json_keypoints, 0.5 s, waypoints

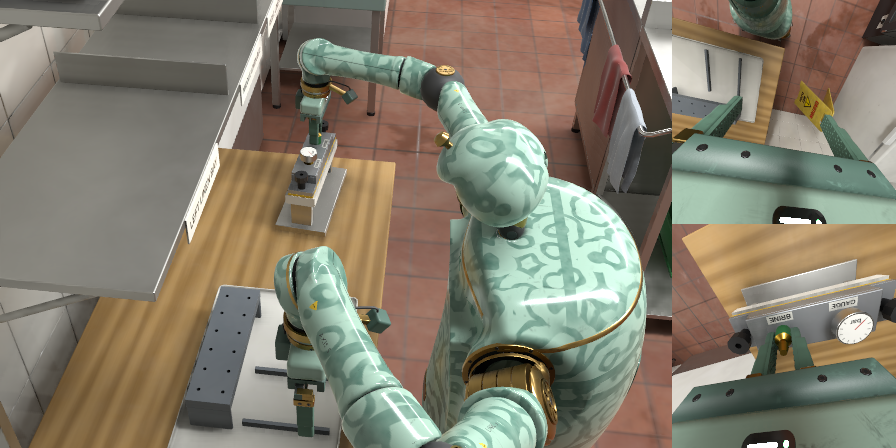R 432 -633 167, 1 0 -100, 10 99 0, 21. L 323 229 352, 0 1 -100, 0 100 1, 110. Base. Camera 233 870 1221, 7 -75 -66, -99 -11 2
{"right": {"points": [430.3, -633.2, 286.8, 429.8, -653.5, 166.7, 434.0, -612.9, 166.8]}, "left": {"points": [323.3, 228.6, 472.2, 323.1, 294.3, 352.6, 323.3, 164.3, 351.8]}, "base": [0.0, 0.0, 0.000]}

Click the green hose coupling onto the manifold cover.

{"right": {"points": [430.3, -632.4, 290.8, 428.5, -664.0, 170.7, 435.1, -600.5, 170.9]}, "left": {"points": [322.7, 229.6, 471.9, 322.5, 295.2, 352.2, 322.7, 165.2, 351.6]}, "base": [-0.1, -0.2, 0.000]}
